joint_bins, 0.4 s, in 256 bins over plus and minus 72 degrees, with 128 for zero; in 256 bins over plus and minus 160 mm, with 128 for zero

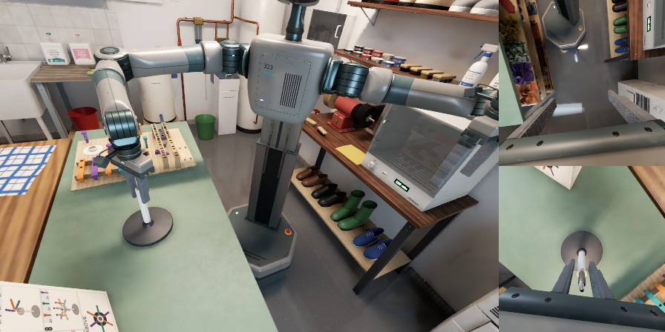R joints 86 47 -97 98 86 -81 -121, 621 -287 1040, 0 0 -100, -13 -99 0, 34. L joints 106 94 -80 120 -77 113 -107, 361 553 1265, 0 0 -100, -71 71 0, 128. Torso joints 864. Base. Camera 1000 183 1595, -76 -23 -60, -36 93 10

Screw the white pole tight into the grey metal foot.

129 128 127 128 129 128 75 68 129 128 128 128 128 129 128 255 126 128 128 128
